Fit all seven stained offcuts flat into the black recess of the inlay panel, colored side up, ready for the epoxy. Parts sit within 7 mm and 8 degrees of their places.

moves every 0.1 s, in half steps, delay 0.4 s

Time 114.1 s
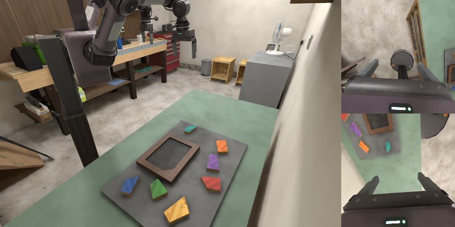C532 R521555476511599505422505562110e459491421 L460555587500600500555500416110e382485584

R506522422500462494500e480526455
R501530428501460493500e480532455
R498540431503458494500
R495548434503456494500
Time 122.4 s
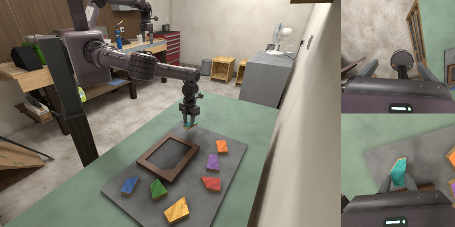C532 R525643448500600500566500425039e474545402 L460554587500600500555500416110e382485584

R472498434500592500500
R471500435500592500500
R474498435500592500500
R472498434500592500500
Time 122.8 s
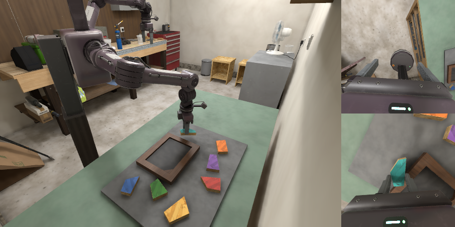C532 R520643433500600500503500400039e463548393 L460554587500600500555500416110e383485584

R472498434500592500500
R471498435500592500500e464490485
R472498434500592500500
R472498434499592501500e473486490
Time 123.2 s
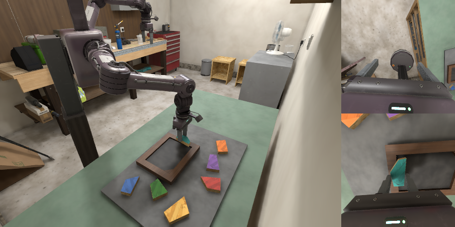C532 R514643416500600500430501429039e449550385 L460555587500600500555500416110e383485584

R474498435500592500500
R472498437500590500500
R474498441500584500500e476488493
R480504455499566499500
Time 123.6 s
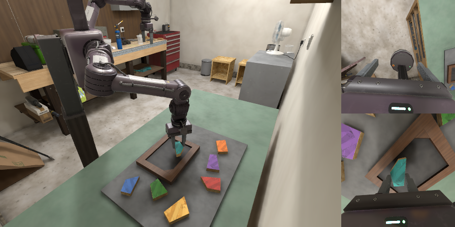C532 R509643403500600500401500483039e442549382 L460555587500600500555500416110e383485584

R485508469499544499500
R493510485500522500500
R496510496
R499506501500502500500
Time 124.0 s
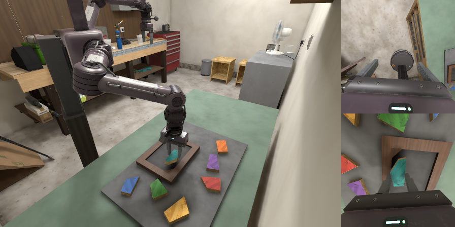C532 R503643389500600500413500550039e435547381 L460555587500600500555500416110e383485584

hold
hold
hold
hold
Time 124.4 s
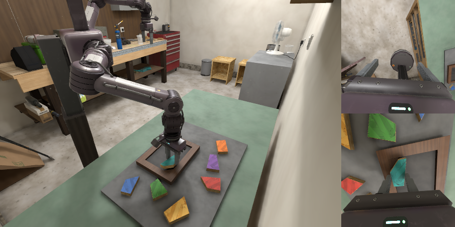C532 R502646385500600500425500567039e434547380 L460555587500600500555500416110e383485584

R496500501
R494502506
R494504506
R494506503
R496508501
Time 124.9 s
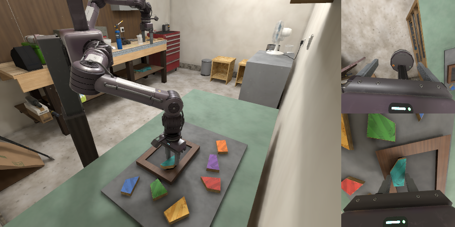C532 R502646385500600500426500567039e434547380 L460555587500600500555500416110e383485584

R499506499
R499506496
R499506496
R499506499500500500510
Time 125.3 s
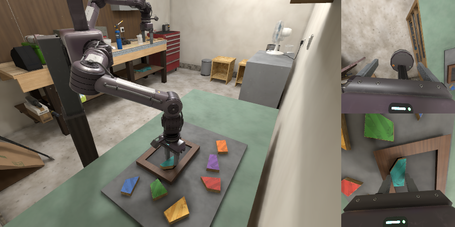C532 R501648385500600500426500567039e434547380 L460555587500600500555500416110e383485584

R499502499500500500508
R497498500
hold
hold
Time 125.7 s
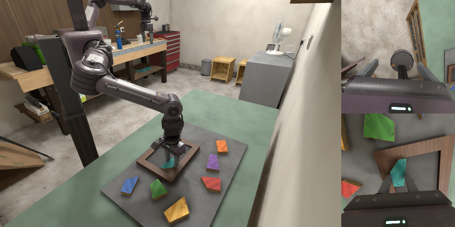C532 R501650385500600500426500567039e435547381 L460555587500600500555500416110e383485584

hold
hold
hold
hold
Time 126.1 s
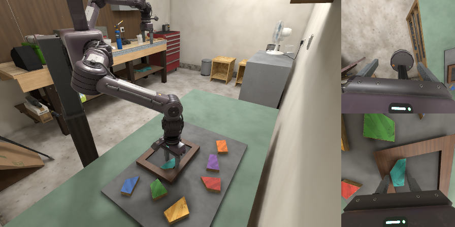C532 R501650384500600500426500567049e435547381 L460555587500600500555500416110e383485584

hold
R497486500
R500474500
R507470501499506499500
R518472504500516500540
R551482508500536500540
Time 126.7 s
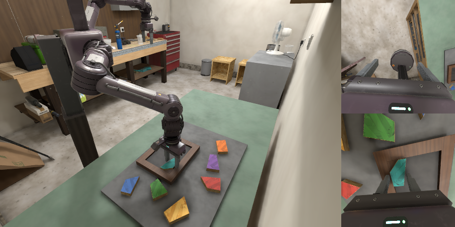C532 R501650384500600500426500567047e435547381 L460555587500600500555500416110e383485584

R584492512500556500540
R606498514500572500540
R619498516500580500540
R618498517499580499540
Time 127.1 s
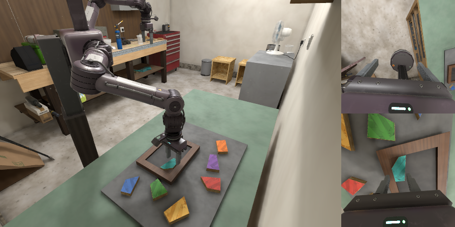C532 R503644385500600500430500571047e436546381 L460555587500600500555500416110e383485584

R608498516499576499540
R582502510500560497540
R554506505500540497500
R524510501499520499500
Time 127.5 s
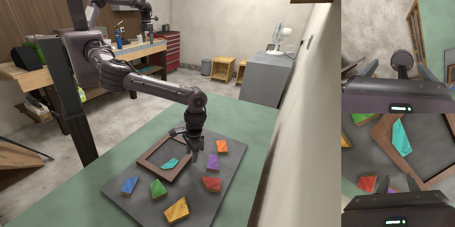C532 R526644387499600500474499597051e458548389 L460555587500600500555500416110e383485584

R506510500
hold
R496500501500500500500
hold
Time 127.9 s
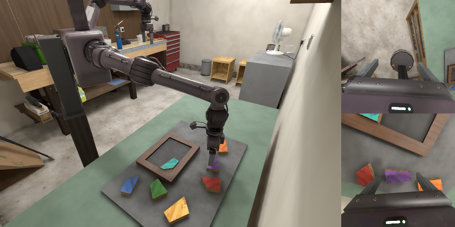C532 R546645390500600500520500598105e477550405 L460555587500600500555500416110e382485584

hold
hold
hold
R494496500
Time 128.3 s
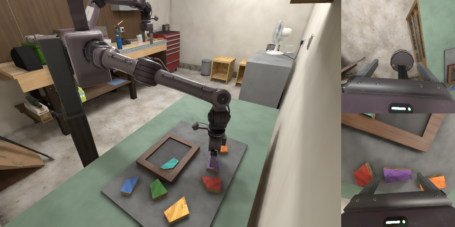C532 R547646390500600500523500597105e479551408 L460554587500600500555500416110e382485584

hold
R496502501500498500500
R496512499500492500500
R496522496500490500500
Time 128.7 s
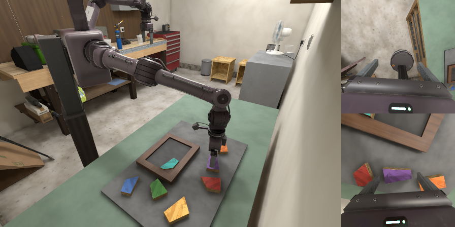C532 R547647390500600500523500597105e479551408 L460555587500600500555500416110e382485584

R497528497501492499500
R496524501500496497479
R496514501
R496504501500500500500
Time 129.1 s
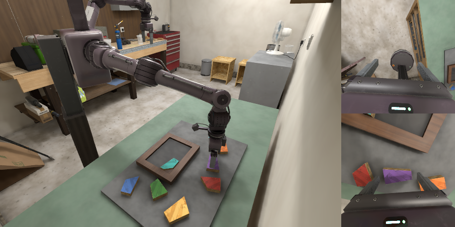C532 R547648390500600500520500598105e479552408 L460555587500600500555500416110e382485584

R496500501
hold
hold
hold
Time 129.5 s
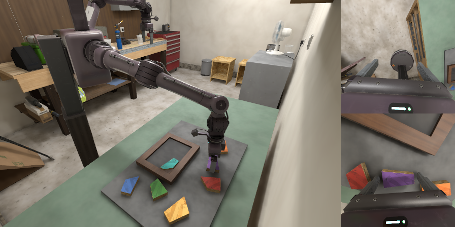C532 R547653389501600500516500599105e480554409 L460555587500600500555500416110e382485584

R496498501500500500491
hold
hold
R496476501
R496454501
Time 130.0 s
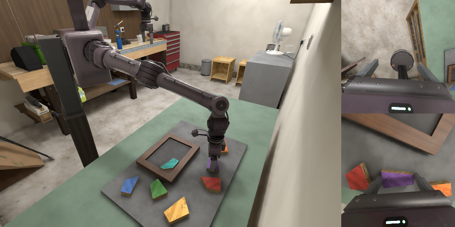C532 R547654389500600500516500599090e480555410 L460555587500600500555500416110e382485584

R493442501500496500500
R486442503500490500500
R469460503500470500500
R451482505500448500500
R434494508500426500500
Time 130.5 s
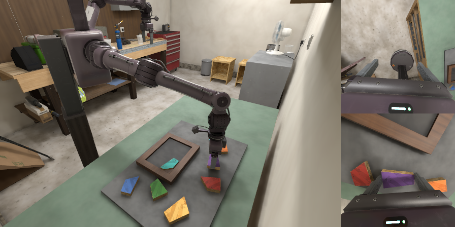C532 R547648389500600500516500599090e479553408 L460555587500600500555500416110e382485584

R421498509500412500500
R417498511500406500500
R415498512500404500500e427506460
R417498514500404500500
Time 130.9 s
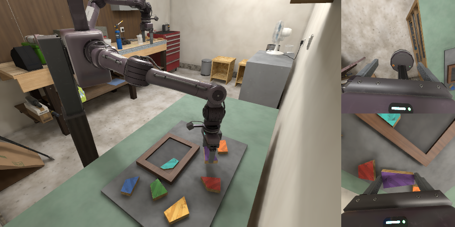C532 R540641390500600500486500599090e471548399 L460555587500600500555500416110e382485584

R418498512500404500500
R418498509499404501500e440470478
R418498509500404500500e445464485
R417498511501404501500e440476487
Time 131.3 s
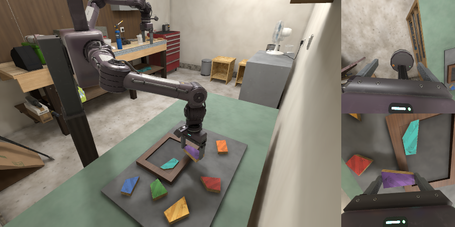C532 R519641393501600500418501557090e449548385 L460555587500600500555500416110e383485584

R418498509500404500500
R421498509500406500500
R425500511500412500500e449474498
R441504509500432500500e466484500
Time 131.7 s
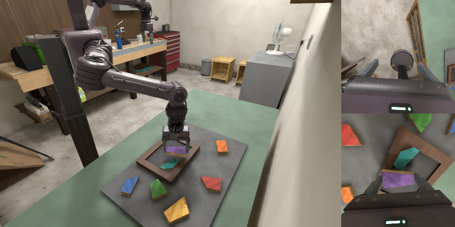C532 R504641394500600500400500495090e438543381 L460555587500600500555500416110e383484585

R459508505500456500500e477490500
R479512502500478500500
R493510501500492500500
R497506500
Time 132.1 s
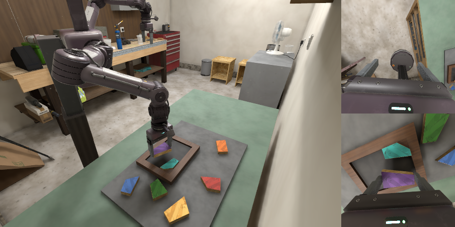C532 R487642397501600500426500433090e425538380 L460554587500600500555500416110e383485584

hold
hold
hold
hold
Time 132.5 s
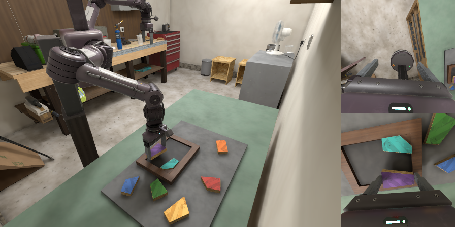C532 R484644397500600500437500422090e422536380 L460555587500600500555500416110e383485584

hold
hold
hold
R499498501
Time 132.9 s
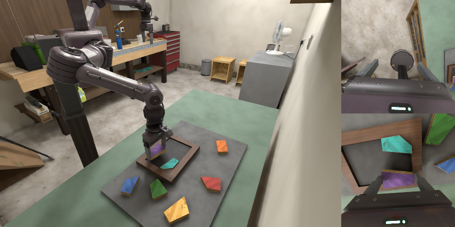C532 R483644397500600500437500423090e422536380 L460555587500600500555500416110e383485584

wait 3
R497500500
R497504500
R497506500
R499506501
R497506500
R497506500
R497508500
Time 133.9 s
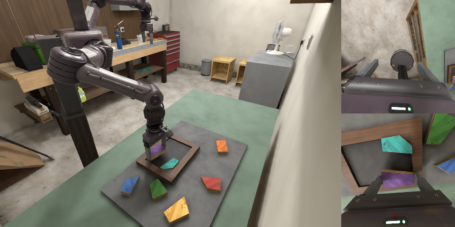C532 R484645397500600500437500423090e422537380 L460555587500600500555500416110e383485584

R497508500
R497506500
R494506500
R492506500
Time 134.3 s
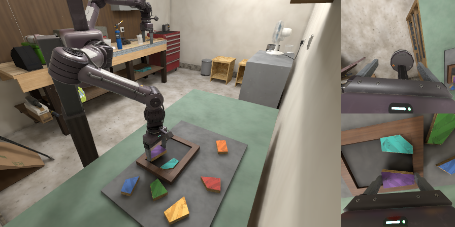C532 R484647397500600500437500423090e423537380 L460555587500600500555500416110e383485584

R493506499
R494504500500500500510
R496502501500500500509
hold
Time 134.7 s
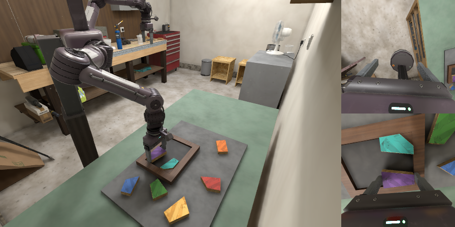C532 R483649397500600500437500423090e424537380 L460555587500600500555500416110e383485584

hold
hold
R497498500
hold
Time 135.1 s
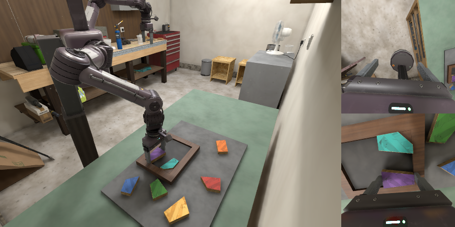C532 R483650397500600500437500423090e424537380 L460555587500600500555500416110e383485584

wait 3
R497486500
R496474499500502500500
R493470493500506500500
R486472483500516500462
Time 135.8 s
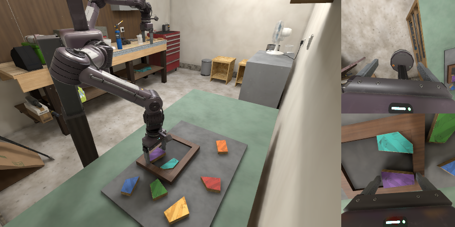C532 R483650397500600500437500423099e424537380 L460555587500600500555500416110e383485584

R470480457500536500500e458500501
R450490428500558500500e443502503
R435498409500574500500e432502506
R430498400500582500500e438500509
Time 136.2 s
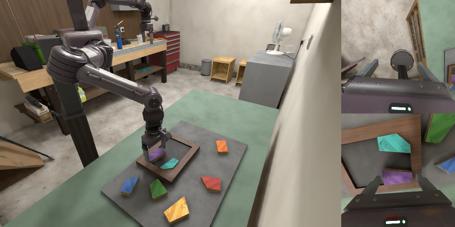C532 R482646396500600500435500424099e422536380 L460555587500600500555500416110e383485584

R430500400500582500500e461472512
R434502407500576500500e489452511
R448504427500560500500e504462507
R465508452499540499500e507476504
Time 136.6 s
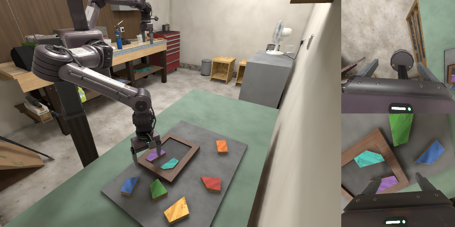C532 R471644379500600500407500464082e405535381 L460554587500600500555500416110e383485584

R481510476499520499500e510488501
R493508493e516496498
R497506500
hold
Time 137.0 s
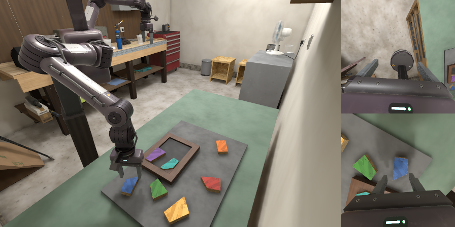C532 R459644362500600501401500512061e404529383 L460555587500600500555500416110e383485584

hold
R499498501500500500500
hold
hold
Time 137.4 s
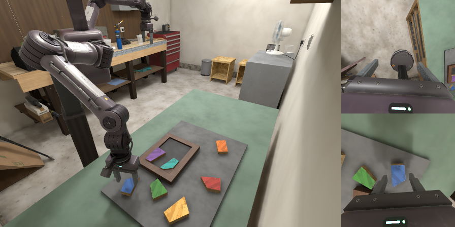C532 R457646358500600500402500521061e406527383 L460555587500600500555500416110e383485584

R499508501
R497520503e518502496
R497528503e530500495
R497528500500500500478
R497520500
R496510501
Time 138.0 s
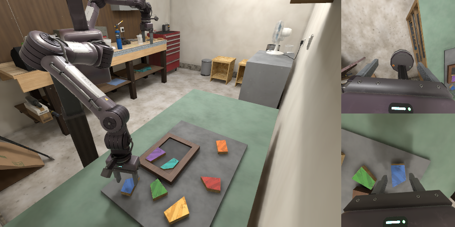C532 R457648359500600500402500521061e408527383 L460555587500600500555500416110e383485584

hold
R499500501
hold
hold
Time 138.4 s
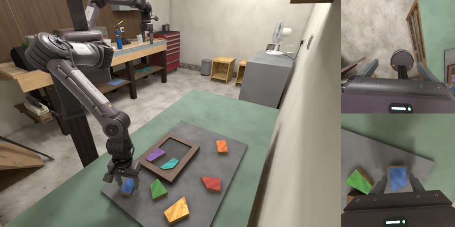C532 R457654359500600500402500521061e411529382 L460555587500600500555500416110e383485584

hold
R497500500500500500490
hold
hold
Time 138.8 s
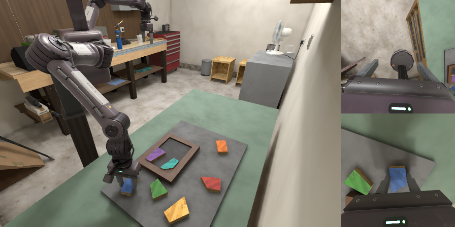C532 R457654359500600500402500521046e411529382 L460555587500600500555500416110e383485584

R497478500
R497454500
R500444503
R507446510500496500500
R524464527500484500500
R547486543500470500500
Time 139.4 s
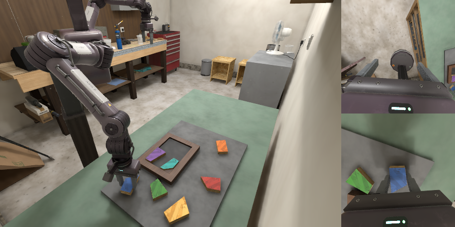C532 R457649359500600500402500521046e409526383 L460555586500600500555500416110e383485584

R569498561500458500500e547506492
R583500573500452500500e556510491
R587498580500450500500e568510494
R584498580500448500500e571516496
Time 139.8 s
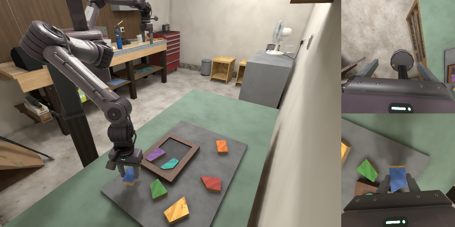C532 R461641363500600500401500512046e409521384 L460555587500600500555500416110e383485584

R584498580501448499500e572524498
R586498578500448500500e575528501
R587498580500448500500e581534506
R586498578500450500500e579540510
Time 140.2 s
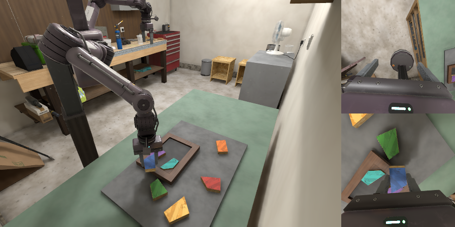C532 R482642381500600500405500470046e425523383 L460555587500600500555500416110e383485584

R583498575499450499500
R579500571500454497500
R560504556501464499500
R539508538500476500500
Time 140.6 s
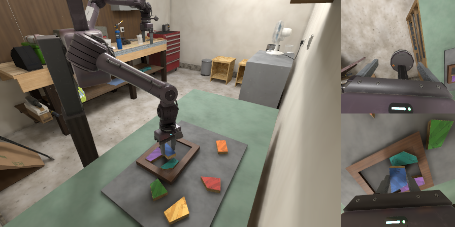C532 R499641397499600500421500439046e438528383 L460555587500600500555500416110e383485584

R516510518500488500500
R503510506
hold
hold
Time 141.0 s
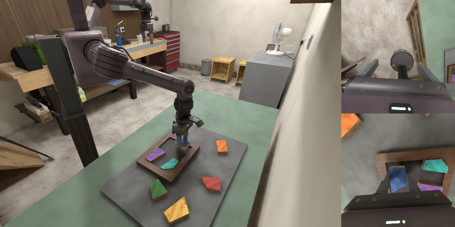C532 R516643411500600500445500416046e454539388 L460555587500600500555500416110e383485584

R497498500
hold
hold
hold
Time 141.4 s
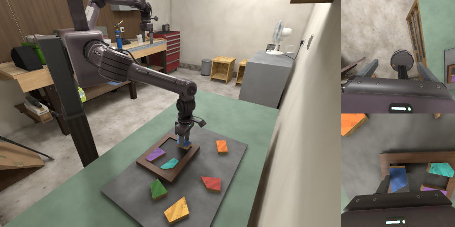C532 R517644412500600500447500415046e456540388 L460554587500600500555500416110e382485584

hold
R496502499
R494504497499498499500
R496506499
R497506500500500500500
R499506501
R499506501
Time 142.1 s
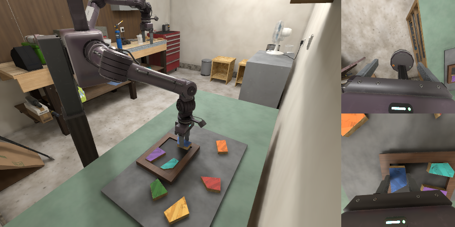C532 R517645412500600500447500415046e456540388 L460555587500600500555500416110e383485584

R497506500
R497506500
R499506501
R500506500
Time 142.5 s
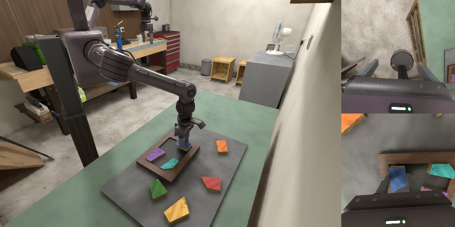C532 R517647412500600500447500415046e456540389 L460555587500600500555500416110e383485584

R501506501
R501506501500500500510
R500504500500500500508
hold
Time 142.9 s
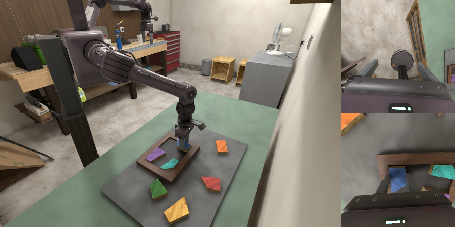C532 R517649412500600500447500415046e457541389 L460555587500600500555500416110e383485584

hold
hold
hold
hold
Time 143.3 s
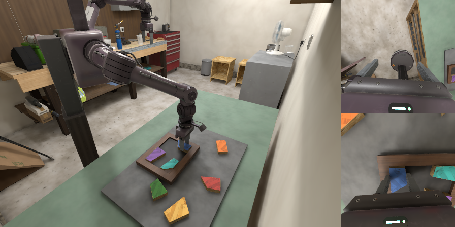C532 R517650412500600500447500415046e458542389 L460555587500600500555500416110e383485584

hold
hold
R497486500
R500474500
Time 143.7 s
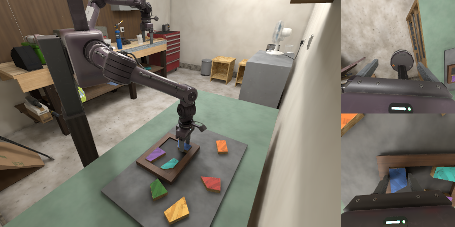C532 R518650412499600500447500415054e458542390 L460555587500600500555500416110e383485584

R507468501500496500500
R521470504500490500540
R555480506500478500540
R588490507500468500540
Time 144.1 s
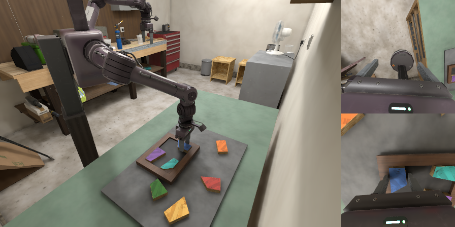C532 R518648412500600500447500415054e457541389 L460555587500600500555500416110e383485584

R603498509500462500540
R603502509500460500529e581554574
R585500510499464499500
R561492506499474499500
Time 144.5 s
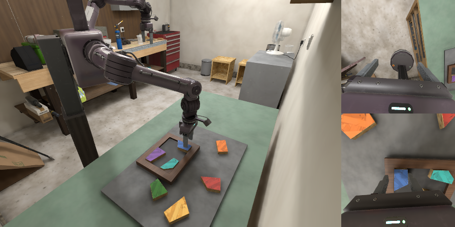C532 R527643412500600500458500409064e464547393 L460554587500600500555500416110e383485584

R541496504499482499500e547508560
R538498504500484497500e543502562
R541500504499484499500e548506583
R537504502500484500500e551510605
